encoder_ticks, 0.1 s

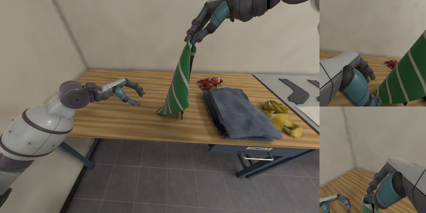R joints 130 59 -76 115 102 -46 47, 681 -68 1228, -10 65 -75, 92 36 18, 0, tips 21 47 153, 32 63 155, 5 58 153. L joints 46 50 -10 130 67 -53 51, 634 147 981, 6 -77 -63, -98 6 -17, 46, tips 21 -25 154, 30 -91 154, 6 -91 155. Torso joints 375. Base. Head 5 45. Camera 236 7 1327, 70 6 -71, 9 -100 0
3526,2723,1179,3354,3214,1519,2584,0,21,47,153,32,63,155,5,58,153,2571,2618,1937,3529,2814,1440,2630,46,21,-25,154,30,-91,154,6,-91,155,375,0,0,2048,2105,2560

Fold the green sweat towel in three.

3526,2726,1190,3353,3209,1534,2600,1,25,78,140,29,44,145,7,51,149,2571,2612,1935,3529,2807,1439,2641,46,21,-24,153,30,-91,154,6,-90,155,375,0,0,2048,2105,2560
